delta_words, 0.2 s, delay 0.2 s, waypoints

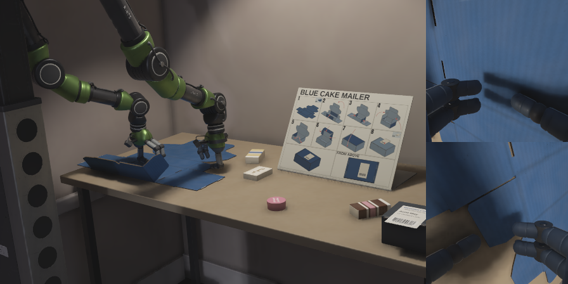R -63 623 1986, -29 85 44, -46 -53 71, 34, tips 0 -26 130, 12 25 131, -12 25 131. L -257 630 2032, 42 87 -25, -66 48 59, 32, tips 0 24 127, 12 -25 130, -12 -25 130. Base. Camera 1423, -2 26 96, 100 7 0

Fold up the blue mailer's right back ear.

R down 6 away 2 tipaway 0 close 1t500501500i500500500m500500500 L left 4 down 14 near 4 tipnear 1 open 24t500524508i500500500m500500500 B501501500
